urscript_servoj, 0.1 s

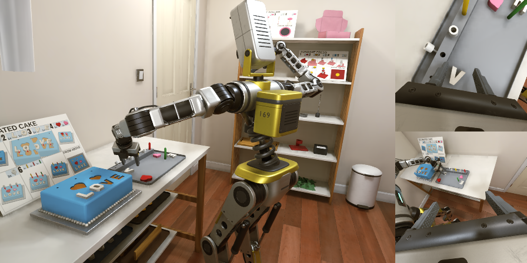R joints 96 93 -45 117 -43 85 -13, 303 -279 486, 40 67 -62, 83 -55 -5, 110. L joints 40 73 -60 92 -84 49 -43, 455 368 49, 31 -36 -88, -76 -65 0, 59. Torso joints 422. Base. Camera -621 931 527, 71 -65 -26, -67 -74 4
servoj([1.6760, 1.6293, -0.7867, 2.0422, -0.7485, 1.4879, -0.2300]) # right
rq_move(0) # right
servoj([0.7050, 1.2825, -1.0500, 1.5975, -1.4614, 0.8599, -0.7461]) # left
rq_move(119) # left
set_torso([0.422])
set_base([0.000, 0.000, 0.0000])

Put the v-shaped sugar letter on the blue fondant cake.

servoj([0.7043, 1.2811, -1.0496, 1.5939, -1.4597, 0.8601, -0.7497]) # left
rq_move(149) # left
set_base([0.000, 0.000, -0.0001])
